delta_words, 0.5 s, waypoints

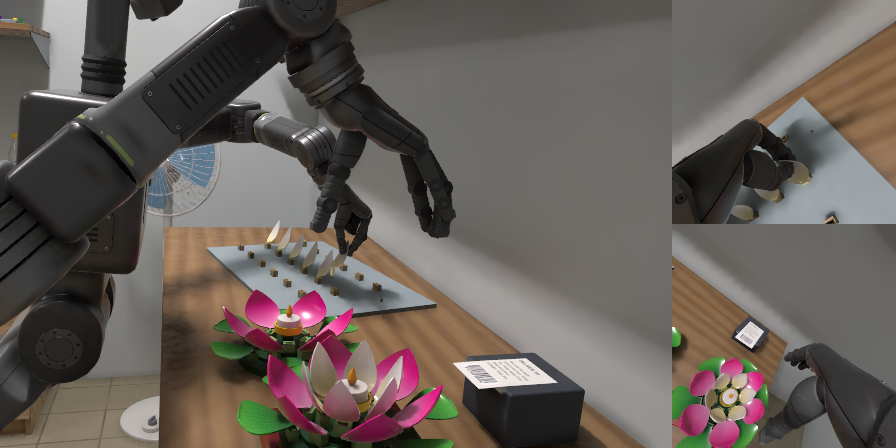R 49 123 611, 0 100 0, 97 0 25, 96, tips 15 -12 123, 21 106 124, 4 106 125, -13 107 122, -28 104 102. L 42 313 1247, -13 99 -5, -92 -14 -37, 0, tips 15 -39 124, 24 -50 126, 6 -51 125, -10 -43 56, -22 -42 51. Base. Camera 425, 1 21 98, 100 -6 0

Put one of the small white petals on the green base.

R near 1t500500500 L left 34 up 39 near 147 cw 39 tipright 1 open 1t502486495i498507497m500507497r500501500l501500500 B500500500
